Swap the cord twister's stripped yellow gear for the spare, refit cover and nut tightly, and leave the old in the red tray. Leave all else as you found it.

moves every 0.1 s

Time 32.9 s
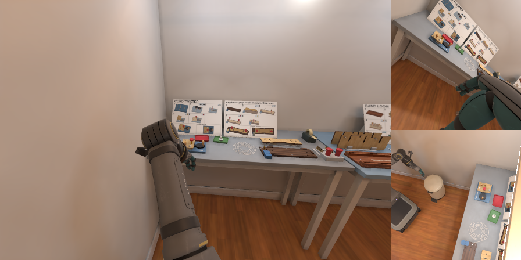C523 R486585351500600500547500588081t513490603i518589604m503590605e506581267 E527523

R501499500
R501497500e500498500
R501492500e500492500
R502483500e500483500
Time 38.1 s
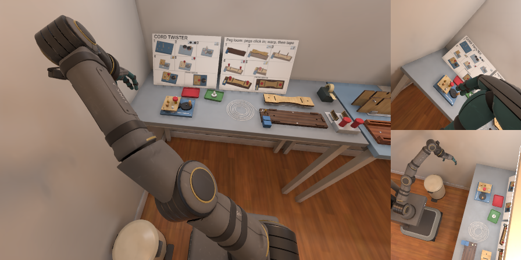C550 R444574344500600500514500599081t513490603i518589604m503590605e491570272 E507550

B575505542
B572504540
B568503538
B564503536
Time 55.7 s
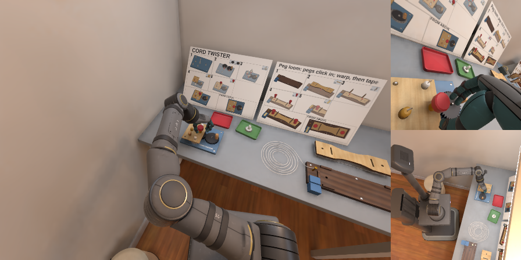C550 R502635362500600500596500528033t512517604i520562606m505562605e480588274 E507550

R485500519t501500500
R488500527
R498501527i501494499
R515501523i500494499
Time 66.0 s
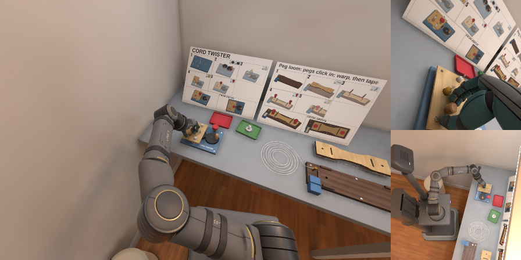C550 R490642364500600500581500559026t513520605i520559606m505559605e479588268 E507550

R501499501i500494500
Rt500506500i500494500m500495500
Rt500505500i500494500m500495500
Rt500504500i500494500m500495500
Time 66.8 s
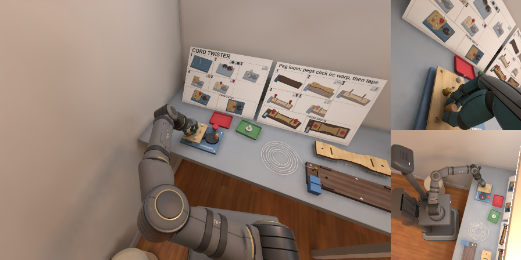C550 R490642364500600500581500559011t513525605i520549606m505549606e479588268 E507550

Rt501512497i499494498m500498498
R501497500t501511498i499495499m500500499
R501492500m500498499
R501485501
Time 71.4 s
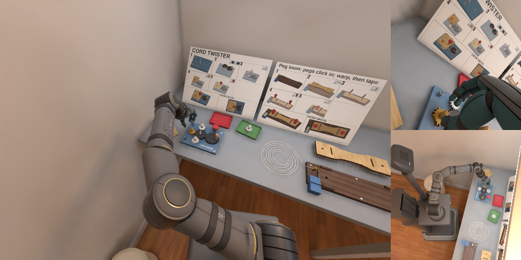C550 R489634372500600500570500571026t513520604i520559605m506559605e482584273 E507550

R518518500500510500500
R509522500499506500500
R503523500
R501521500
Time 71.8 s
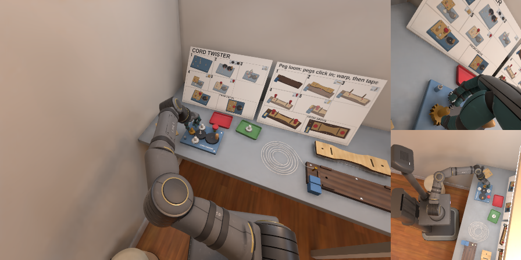C550 R492641372500600500575500566026t513520604i520559605m506559605e481587274 E507550

R501514500
R501508500
hold
hold
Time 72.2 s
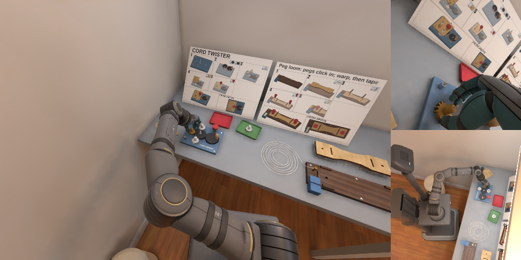C550 R492644372500600500575500566026t513520604i520559605m506559605e480589274 E507550

hold
Rt500503500i500498500m500498500
Rt500505500i500496500m500496500
Rt500505500
Rt500505500i500496500m500496500
Rt500504500i500496500m500496500
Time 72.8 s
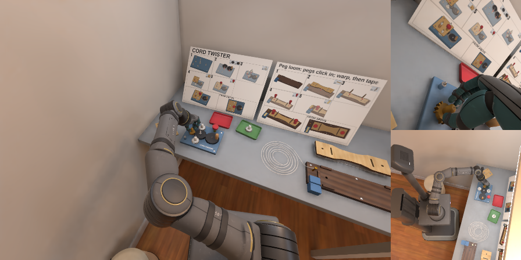C550 R492644372500600500575500566016t513526604i520554605m506554605e480589274 E507550

Rt500504500i500496500m500496500
Rt500504500i500496500m500496500
Rt500504500i500496500m500496500
R501499501t500499500i500496500m500496500
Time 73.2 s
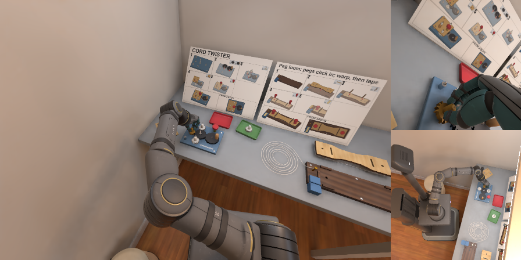C550 R492643372500600500575500566009t513529605i520550605m506550605e480589274 E507550

Rt500499500i500495500m500496500
Rt500502499i500499500m499500500
Rt501508498i500499499m500500499
Rt501513497i499499499m500499499
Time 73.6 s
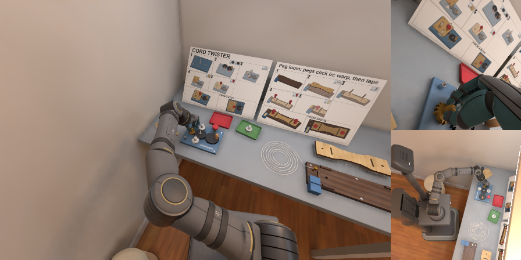C550 R492643372500600500575500566007t513529604i520549605m505549605e480589275 E507550

Rt501512497i499497499m500497499
R501499500t501510497i499496498m500496498
R502493500i499495498
R502487500
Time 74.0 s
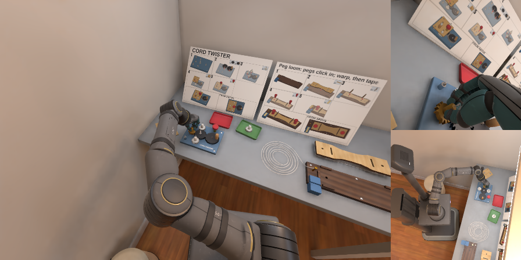C550 R492643372500600500575500566006t513530604i520549605m506548604e480588274 E507550

R502477501
R502472501500499500500
R506471504
R511474507500498500500
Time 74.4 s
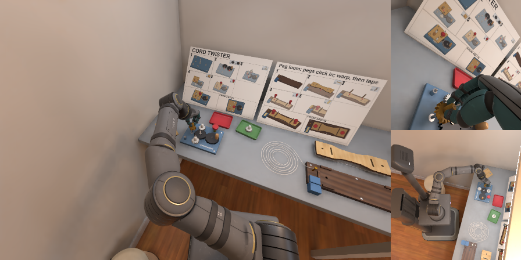C550 R493634372500600500575500567006t513531604i520549605m506549604e482585274 E507550

R522479513500497500500
R532483519500496500500
R543488525501495500500
R550493529501494500500
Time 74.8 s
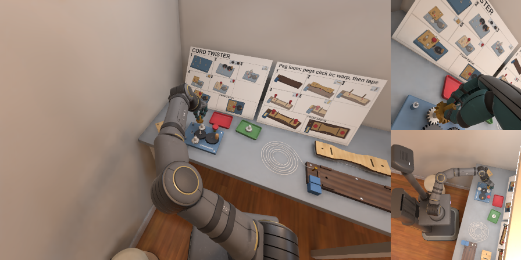C550 R503629378500600500572500570006t513531604i520549605m506549604e485582278 E507550

R555497532501494500500
R556500533500494500500
R554504532500494500500
R549509529500494501500
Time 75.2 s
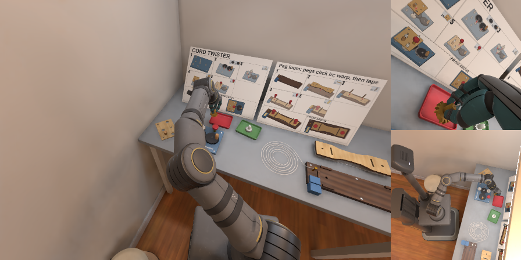C550 R521629388500600500567500575006t513531604i520549605m506549604e493579288 E507550

R540515523
R531520517501496500500
R519523511501497500500
R511522506501497500500
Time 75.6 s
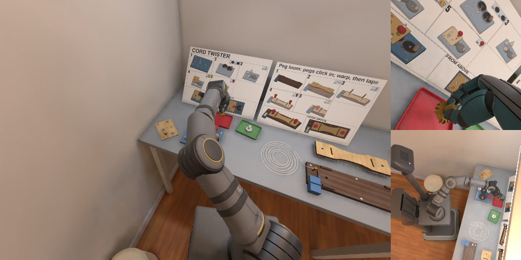C550 R531636394500600500563500578006t513531604i520549605m506549604e498581295 E507550

R505515503
R503508501
hold
hold
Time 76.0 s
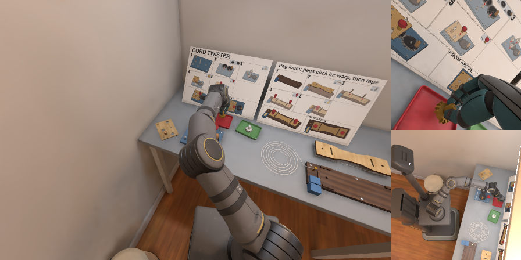C550 R531639394500600500562500578006t513531604i520549605m506549604e499582296 E507550

hold
R501505499
R501511499
R501517499
R501518500
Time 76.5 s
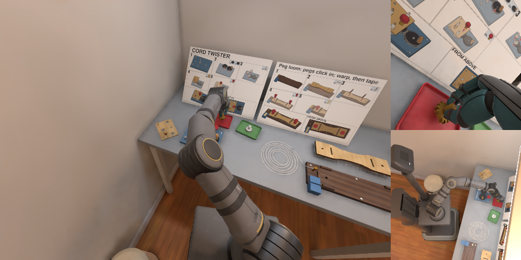C550 R531642394500600500562500578006t513531604i520549605m506549604e498582297 E507550

R501516500
R501513500
hold
hold
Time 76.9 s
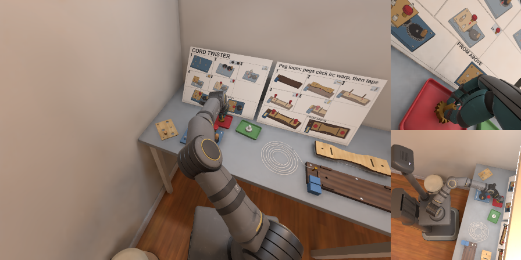C550 R531646394500600500562500578006t513530604i520549605m506548604e498584297 E507550

R501501500
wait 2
R501500500t501504499i500498500m500498500
R501498500t500501500i500500501m500500501
R501490500t500499500i500501500m500501500
R501482500t500498500i500502500m500502500
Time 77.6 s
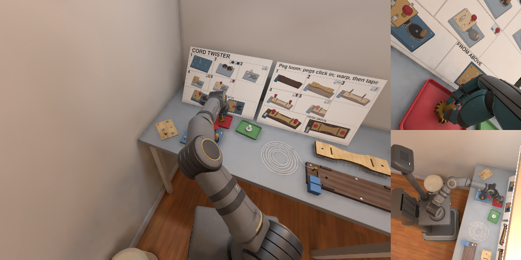C550 R531646394500600500562500578008t513529605i520550606m506549605e498584297 E507550

R501474500i500502499m500503499
R504471498499501500500t500497500i500503500m500503500
R511472495499502500500t500492500i500507500m500508500
R520475491500504500500e507484495
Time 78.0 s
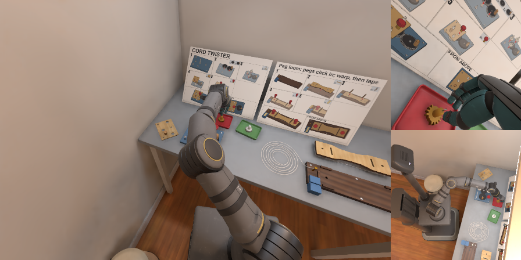C550 R532637394500600500563500578015t513526605i520554605m506553605e499581296 E507550

R534481485500505500500
R545486480500507500500
R555493476500507500500
R559498473500508500500
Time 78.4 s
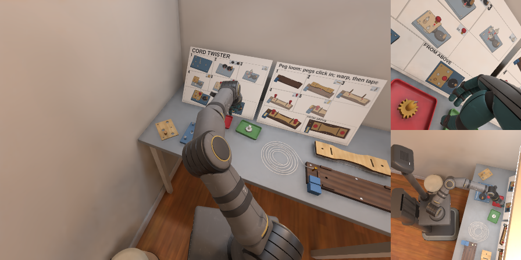C550 R545632388500600500568500573025t513520605i520558605m506558605e502575294 E507550

R556503475500508500500
R549507478500507500500
R535511484500505500500
R524513489500504500500
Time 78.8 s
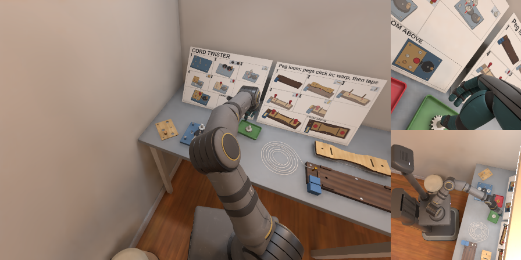C550 R561634380499600500574500568025t513520605i520558605m506558605e506571293 E507550

R512511494
hold
hold
R501500500
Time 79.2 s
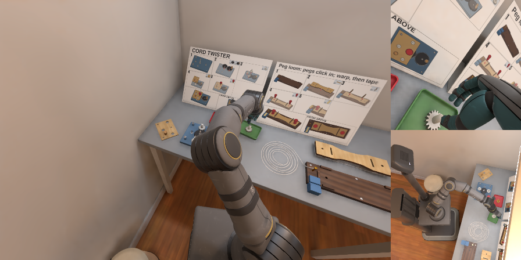C550 R564637379500600500575500566025t513520605i520558605m506558605e506572294 E507550

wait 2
R501503497
R501507495
R501515494
R501522496499500499500
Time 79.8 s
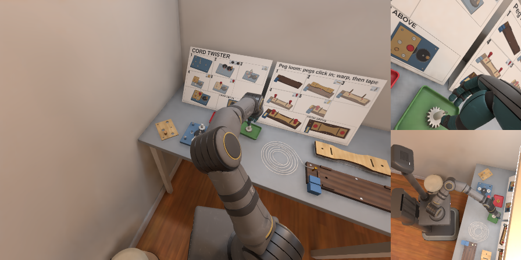C550 R564640377500600500575500566025t513520605i520558605m506558605e506571294 E507550

R501524499
R501521500
R501513500
hold
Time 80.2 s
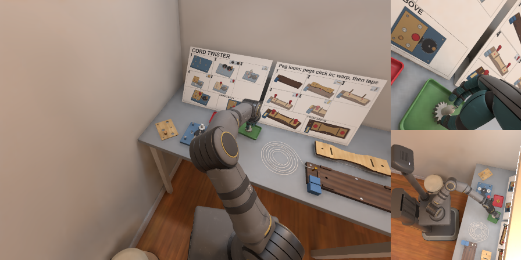C550 R564646377501600499575500566025t513520605i520558605m506558605e505574296 E507550

hold
R501500500
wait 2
Rt500506500i500495500m500496501
hold
Rt500506500i500494500m500496500
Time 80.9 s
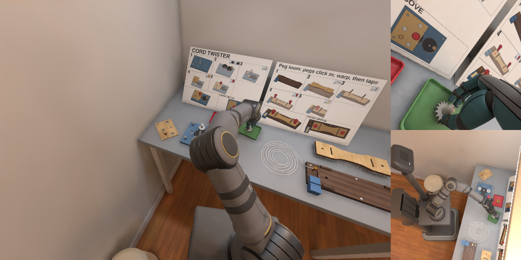C550 R564646377501600500575500566019t513524605i520555606m506556606e505574296 E507550

Rt500505500i500494500m500494500
Rt500505500i500494500m500494500
Rt500505500i500494500
Rt500505500i500494500m500494500
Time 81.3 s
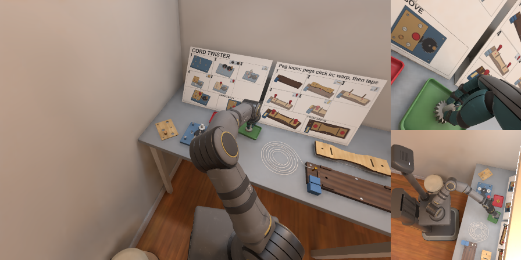C550 R564646377501600500575500566008t513529605i521549606m506550606e505574296 E507550

Rt500500499i499499500m500494500
Ri499500499m500496499
Rt501507498i499495498m499498498
Rt501513497i499493498m499498498
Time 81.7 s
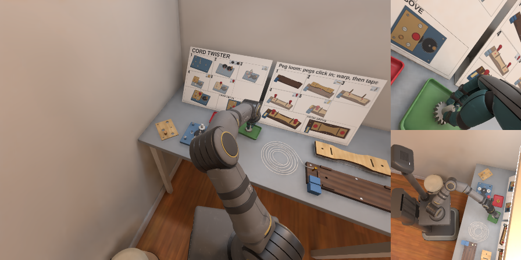C550 R564646377501600500575500566008t513527605i520548606m506547606e505574296 E507550

Rt501512498i499494499m499499499
R500495500m500498499
R500488500t501509497m500497498
R499477500m500496498
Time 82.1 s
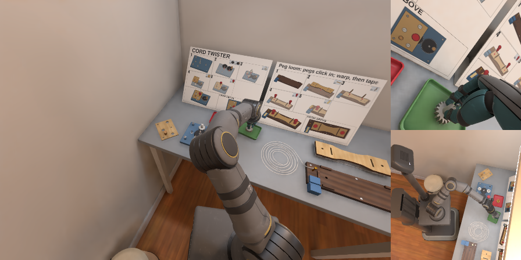C550 R564645377501600500575500566005t512530605i520548606m505548606e505574295 E507550

R496467500
R489463499i499493497
R480465498
R468471497t501509497
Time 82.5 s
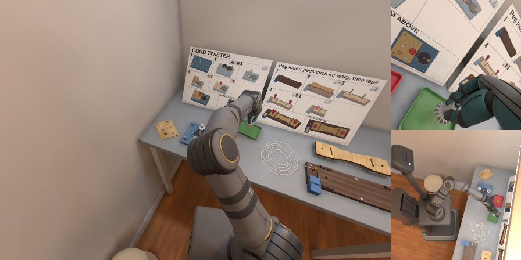C550 R561634377500600500575500566005t512530605i521547606m505548605e504571292 E507550

R456479496500501501500t501510497
R444487495
R437493494
R433497493
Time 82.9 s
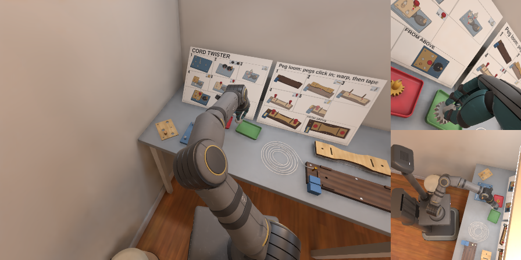C550 R545629376500600500575500566005t512530605i521547606m505548605e496572285 E507550

R431499493
R431500494500501500500
R431500494
R432501494
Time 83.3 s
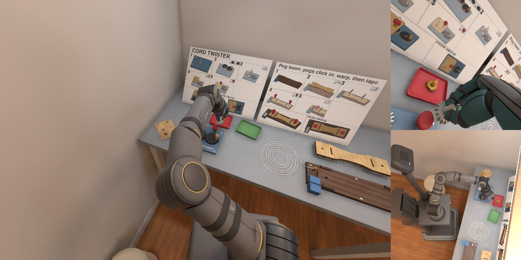C550 R522628374500600500576500565005t512530605i521547606m505548605e488577278 E507550

R432502493
R437504494
R444507495
R457511496t502511497i498494498m500496498
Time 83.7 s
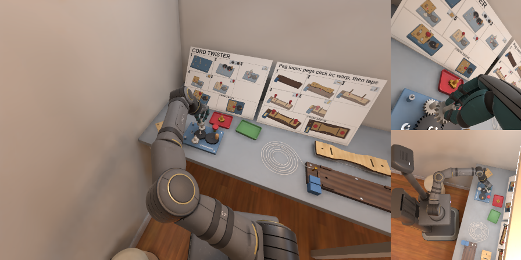C550 R500629372500600500576500565005t512530605i521547606m505548605e483582274 E507550

R471516497
R484519498
R493520500
R498516500
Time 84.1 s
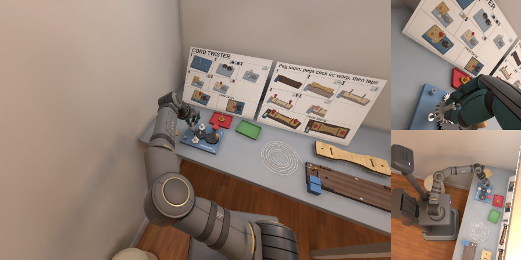C550 R492635372500600500576500565005t512530605i521547606m506548605e481586274 E507550

R500510500
R501504500
hold
hold
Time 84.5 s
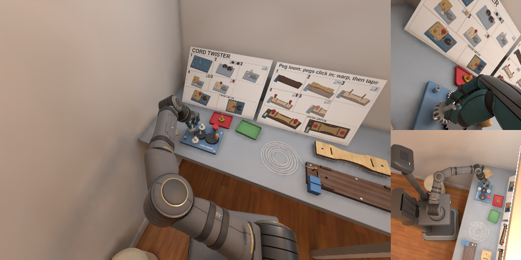C550 R492638371500600500576500565005t512530605i521547606m506548605e481587274 E507550

hold
R501500500501503501500
R501503499503507503500
R501505499504509503500
R502507499
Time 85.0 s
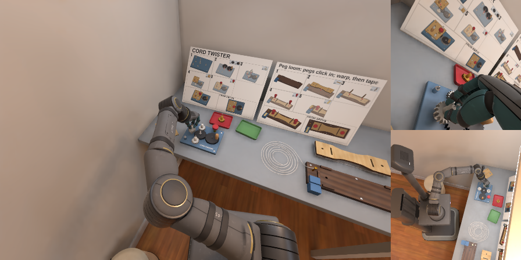C550 R492639371498600503580500561005t512530605i521547606m506548605e480588274 E507550

R502507500
R501507500
R501507500
R501507500
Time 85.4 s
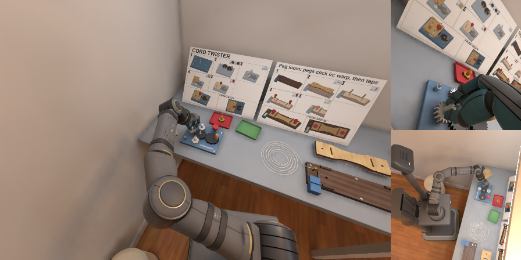C550 R492641371497600504581500558005t512530605i521547606m506548605e480589274 E507550

R501507500
R501507500
R501506500
Rt503511496i498493497
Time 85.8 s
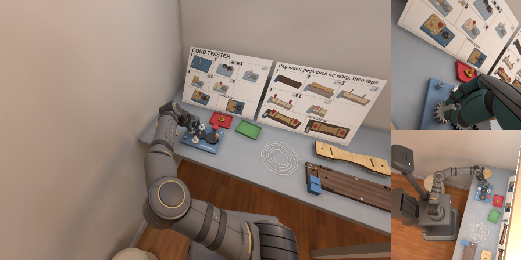C550 R492643371497600504581500558005t512530605i521547606m506548605e479590274 E507550

hold
R501500500
hold
hold
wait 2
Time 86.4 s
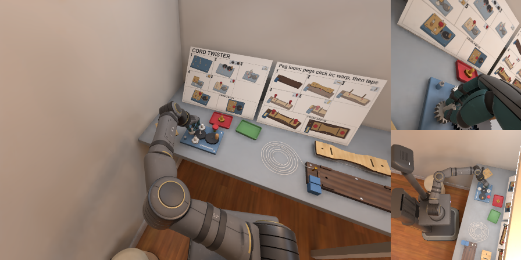C550 R492644371497600504581500558005t513530604i521547605m506548605e479590274 E507550

hold
R501499501t502508498i498494498m500497499
R501497501t501503500i499498500m500499500
R501491500t500499500i500501500m500501500
R501483500t500499500i500501500m500501500
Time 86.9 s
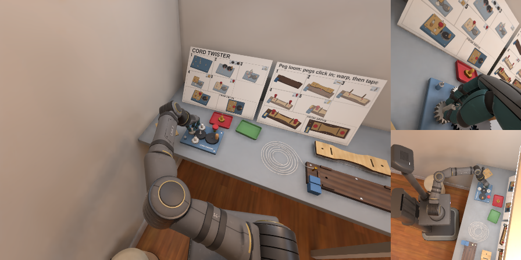C550 R492643371497600504581500558007t513529605i521548606m506548605e479590274 E507550

R501478500500499501500t500498499i500502499m500502499
R499477500500497500500i500502500m500503500
R494479501500493500500t500495500i500507500m500506500
R486482500500489499500t500491500i500510500m500510500
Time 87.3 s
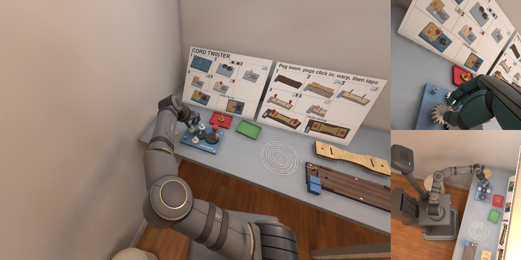C550 R492636371497600504579500561012t513527604i521551606m506552605e480587273 E507550

R477487501500484499500t500493500i499508500m500508500
R469491501499481499500
R465495501499478499500
R463497501499478499500
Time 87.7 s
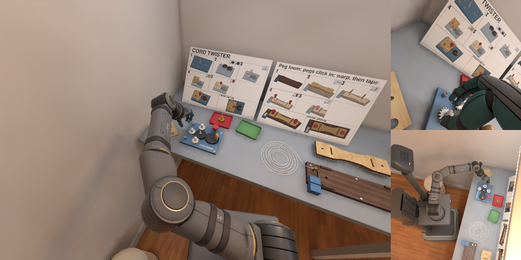C550 R483632372498600503566499575026t513520604i520559606m506559605e481585271 E507550

R463499501499477500500
R463501501499478500500
R464505501499477500500
R465509501500478499500
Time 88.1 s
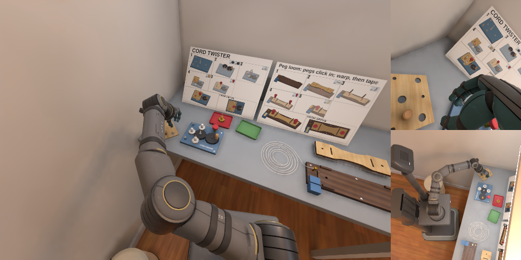C550 R470633372498600501545500589027t513520604i520559606m506559605e481583271 E507550

R469516500500478499500
R474521500500479499500
R483524500499481500500
R490523501499484500500
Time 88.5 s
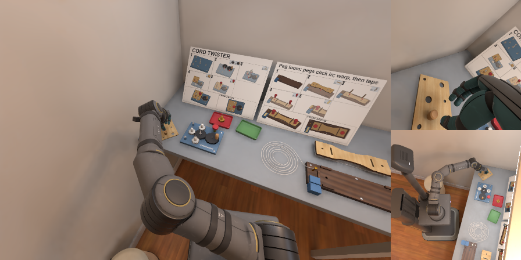C550 R461639372500600500522500598027t513520604i520559606m506559605e482583271 E507550

R496516501499489500500
R499508500500494500500
hold
hold
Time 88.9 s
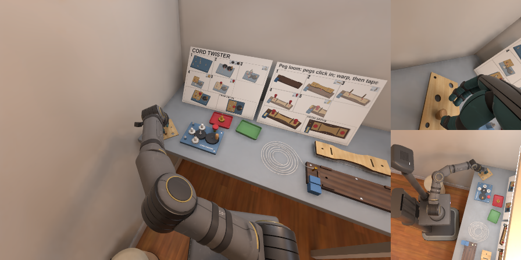C550 R460643372500600500512500599027t513520604i520559606m506559605e482583272 E507550

hold
hold
R501507500
R501514500500499500500
R501520499
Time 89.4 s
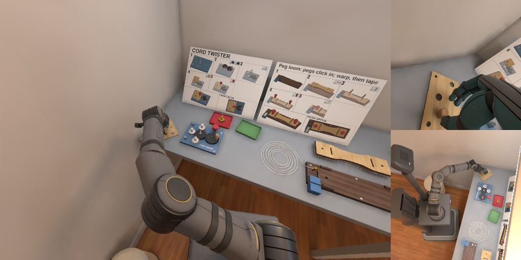C550 R460645372500600500512500599027t513520604i520559606m506559605e482583272 E507550

R501519499500498500500
R502514499
hold
hold
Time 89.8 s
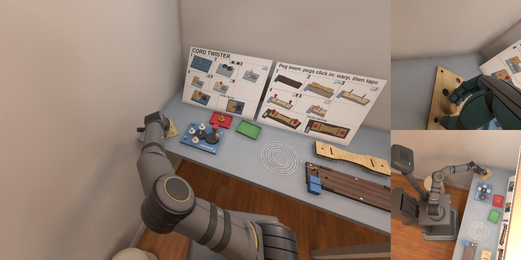C550 R460650372500600500511500599027t513520604i520559606m506559605e481585272 E507550

hold
hold
R500499500t500505500i500494500m500495500
hold
Ri500493499
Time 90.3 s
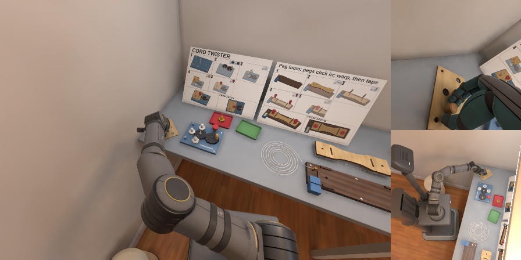C550 R460650372500600500511500599019t513523604i520554606m506555605e481585272 E507550

R500499501t500504500i500493499m500495500
Rt500503500i500494500m500495500
Rt500504500m500495500
Rt500499500i500499500m500495500
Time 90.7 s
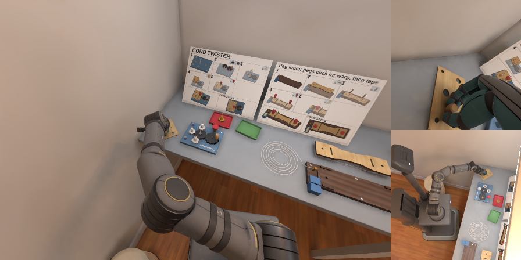C550 R460650372500600500511500599011t513526605i520549606m506550605e481585272 E507550

Ri500501500m500495500
Rt500503499i499497499m500499499
Rt501509498i499495499m499499499
hold
Rt501507498i500497499
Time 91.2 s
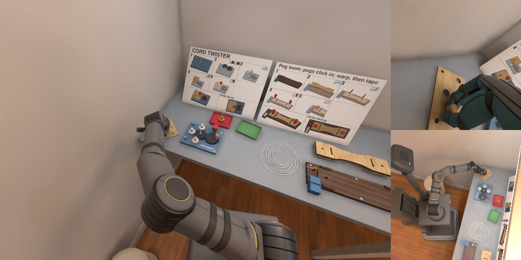C550 R460650372500600500511500599010t513526604i520548606m505550605e481585272 E507550

R501496500i499496499m500498499
R501490500t501507499
R501481500500502500500m500497499
R502472500500507500500t501507498i499495498
